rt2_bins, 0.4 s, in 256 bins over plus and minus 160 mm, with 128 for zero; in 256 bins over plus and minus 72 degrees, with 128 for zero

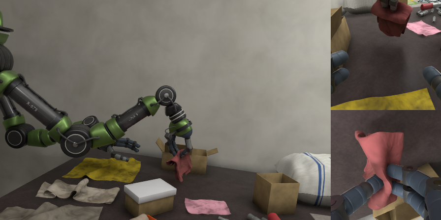R 699 -448 132, 23 25 -94, -43 89 13, 2, tips 0 -10 145, 12 9 146, -12 9 146. L 573 -290 97, 67 -69 -26, -74 -66 -17, 90, tips 0 55 145, 12 -53 146, -12 -53 146. Camera 80 -1264 444, 55 83 -14, 84 -54 8

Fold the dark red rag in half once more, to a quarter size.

0 136 120 134 124 140 63 255 128 128 128 128 128 128 128 128 128 116 147 127 138 130 133 141 128 116 128 128 140 128 128 140 128
